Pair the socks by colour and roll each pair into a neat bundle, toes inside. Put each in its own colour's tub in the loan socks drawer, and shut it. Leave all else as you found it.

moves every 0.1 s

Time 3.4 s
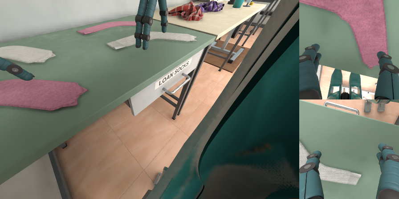C551 R503527339501600500451500413126t500425646i512574647m488574647e575454350 L428528273500600500549501587126t500575645i512426647m488426647e408471202 E440551

hold
R500496500 L500495500
R499490501501500501500e502491498 L499488500501500501500e504483499
R500488500e503492498 L499486500e508476498
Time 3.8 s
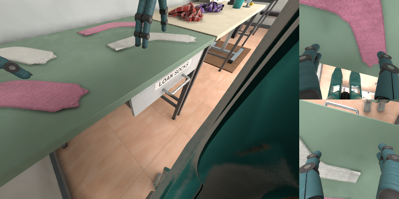C551 R503527339500600500451500413126t500425646i512574647m488574647e575453349 L428527273499600500549501587126t500575645i512426647m488426647e409469202 E440551

R501492500500500500500e502498499 L500493501500500500500e508481499
R502503499498500498500e499504501 L502508499
R500503500499500499500 L500505500499500499500
hold
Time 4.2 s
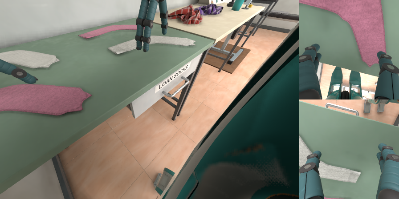C551 R504528338501600500451500413126t500425646i512574647m488574647e576456349 L428529273500600499549501587126t500575645i512426647m488426647e411469201 E440551

hold
hold
E629500
hold
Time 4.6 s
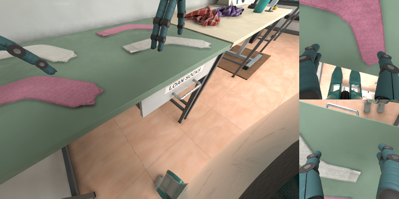C551 R528528335501600500432500427126t500425646i512574647m488574647e601456328 L439529289499600499568501574126t500575645i512426647m488426647e406468223 E453551

L500500500
hold
R500500500
hold
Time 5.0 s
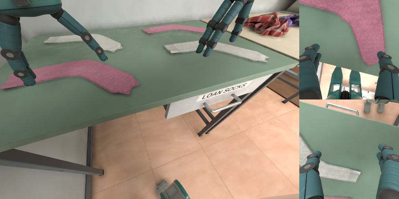C551 R550528326501600499418500443126t500425646i512574647m488574647e619456304 L453529300499600500582501557126t500575645i512426647m488426647e407468243 E466551

E507498
E529490
E561478
E594467
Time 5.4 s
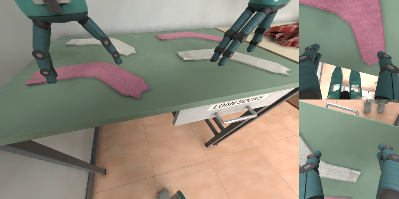C548 R564529316501600499410500456126t500425646i512574647m488574647e629457284 L464530306499600500590501544126t500575645i512426647m488426647e410469256 E474548

E615459
E620457
E607462
E577473
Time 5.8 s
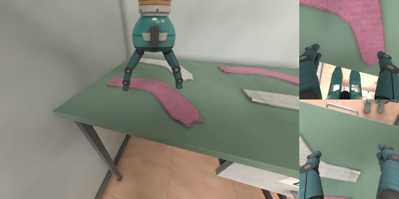C538 R597533273500600499400500504126t500425646i512574647m488574647e639460214 L504534311499600500600501496126t500575645i512426647m488426647e433473294 E503538

hold
hold
hold
hold
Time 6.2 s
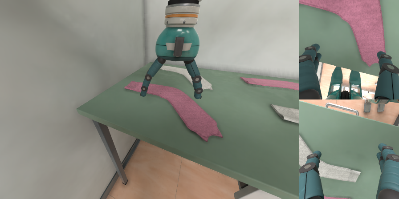C536 R601534263500600499401500514126t500425646i512574647m488574647e637461199 L513535310499600500599501486126t500575645i512426647m488426647e440474300 E509536

hold
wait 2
R500500501
R500501503501501500500
R501502508503502500500
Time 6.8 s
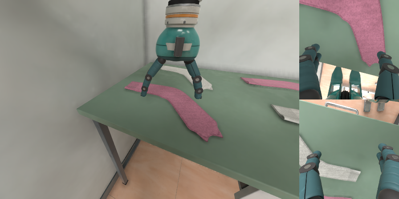C536 R601534264500600500401500515126t500425646i512574647m488574647e637462200 L513535310499600500599501486126t500575645i512426647m488426647e440474300 E509536

R502504514506502500500e500501501
R502505519509503500500e500500502
R503504525512504500500e500506501
R503507531514505501500e500509504
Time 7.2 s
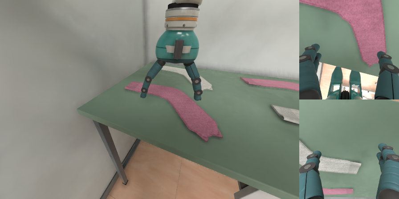C536 R602537272500599512402498519126t500425646i512574647m488574647e637464201 L512536310499600500599501486126t500575645i512426647m488426647e440474300 E509536

R504502537517506500500e500505504
R502505539518505501500e499510508
R500501544520504502500e500511506
R498500546521503503500e500512507
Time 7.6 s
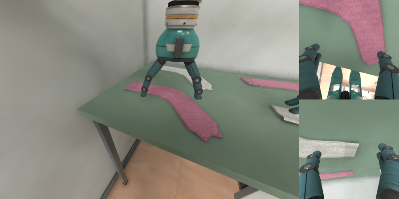C536 R603538293500591542404488525126t500425646i512574647m488574647e637469203 L513535310499600500599501486126t500575645i512426647m488426647e440474300 E509536

R495496548523502504500e499511509
R491493548524499505500e499512509
R485490547525496506500e498513511
R478489542524494507500e497514513
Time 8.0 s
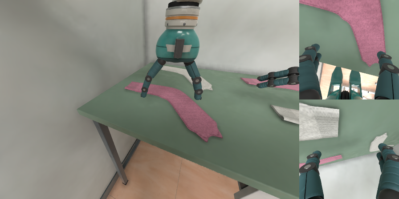C536 R597534314491570571405472516126t500425646i512574647m488574647e636474208 L513535310499600500599501486126t500575645i512426647m488426647e440474300 E509536

R470487538524490507500e497514514
R462488532522485508500e496514516
R454490523520481509500e495514517
R447491513517478508500e494513518
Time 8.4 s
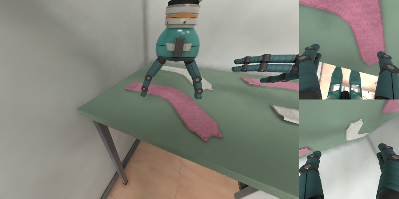C536 R578529327465543583410460483126t500425646i512574647m488574647e634480215 L513535310499600500599501486126t500575645i512426647m488426647e440474300 E509536

R441497502514474507500e493512520
R440493496514470503500e492508522
R441486492516465495500e492503525
R450476493522465487500e493496526
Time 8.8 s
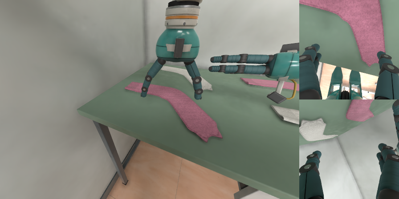C536 R552523325430526566429471436126t500425646i512574647m488574647e631483225 L513535310499600500599501486126t500575645i512426647m488426647e440474299 E509536

R457478491524464481500e492490527
R465482489523465479500e491487527
R474492486521466476500e491485526
R483503485518467475500e491486525
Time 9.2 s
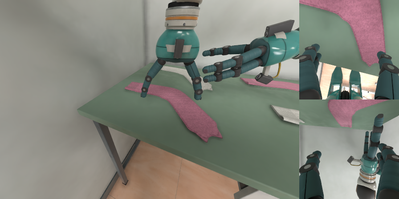C536 R538518319413536533471516406126t500425646i512574647m488574647e627479237 L513535310499600500599501486126t500575645i512426647m488426647e440474299 E509536

R492508486516469473500e490484523
R500515488514472472500e490484522
R509517491512473471500e490484521
R517518495510476471500e489485520
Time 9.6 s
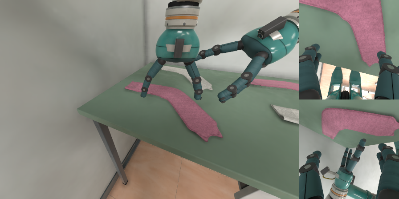C536 R540525313426567507524537410126t500425646i512574647m488574647e623472246 L513535310499600500599501486126t500575645i512426647m488426647e440474300 E509536

R523513500509479471500e489483517
R527510503507482472500
R529507507506485474500
R530502510505487475500
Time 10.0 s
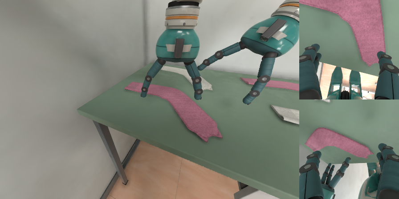C536 R553530315457590501559529425126t500425646i512574647m488574647e619465253 L513535310499600500599501486126t500575645i512426647m488426647e440474299 E509536

R530498510504489477500e492488510
R528495510504492480500
R523494509503494483500
R520493508503495485500
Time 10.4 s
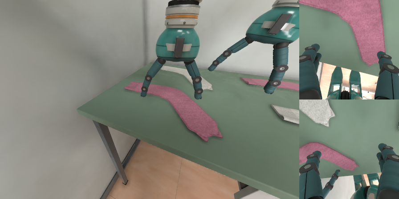C536 R565527320485599502574513434126t500425646i512574647m488574647e615459257 L513535310499600500599501486126t500575645i512426647m488426647e440474300 E509536

R516494506502497489500
R511495505501498492500
R507497503501499495500
hold
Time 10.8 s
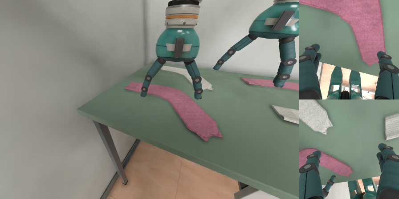C536 R570526322495600504577506437126t500425646i512574647m488574647e614457258 L513535310499600500599501486126t500575645i512426647m488426647e440474300 E509536

hold
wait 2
B501497497
B503493494
B505489491
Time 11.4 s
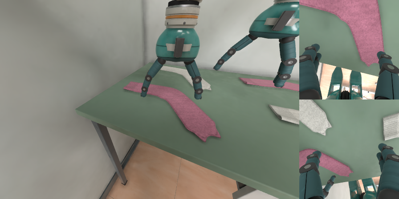C536 R570526322495600504577506436126t500425646i512574647m488574647e614457258 L513535310499600500599501486126t500575645i512426647m488426647e440474300 E509536

B506485487
B507481483
B508478481
B510475478
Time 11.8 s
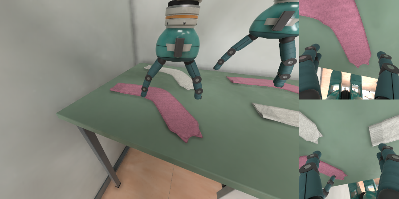C536 R570526322495600504577506436126t500425646i512574647m488574647e614457258 L513535310499600500599501486126t500575645i512426647m488426647e440474300 E509536

B511472476
B512470474
B512467471
B513465469
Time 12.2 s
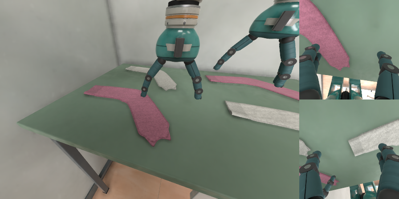C536 R570526321495600504577506436126t500425646i512574647m488574647e614457258 L513535310499600500599501486126t500575645i512426647m488426647e440474300 E509536

B514463468
B514462467
B514462467
B514462467
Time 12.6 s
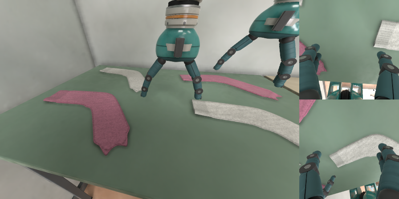C536 R570526322495600504577506436126t500425646i512574647m488574647e614457258 L513535310499600500599501486126t500575645i512426647m488426647e440474299 E509536

B515462467
B515463467
B514464468
B513465470
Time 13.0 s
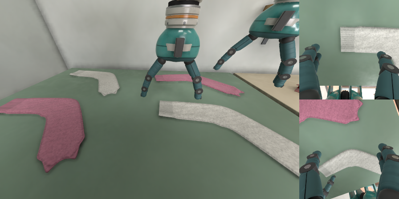C536 R570526321495600504577506436126t500425646i512574647m488574647e614457258 L513535310499600500599501486126t500575645i512426647m488426647e440474299 E509536

B512467472
B511469473
B511472475
B510475478
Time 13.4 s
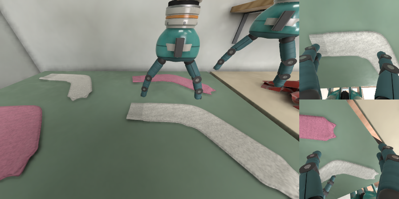C536 R570526322495600504577507436126t500425646i512574647m488574647e614457258 L513535310499600500599501486126t500575645i512426647m488426647e440474300 E509536

B509478481
B507482484
B506486487
B504489490
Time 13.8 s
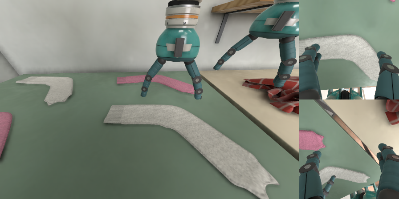C536 R570526322495600504577507436126t500425646i512574647m488574647e614457258 L513535310499600500599501486126t500575645i512426647m488426647e440474300 E509536

B503493494
B501496497
hold
hold
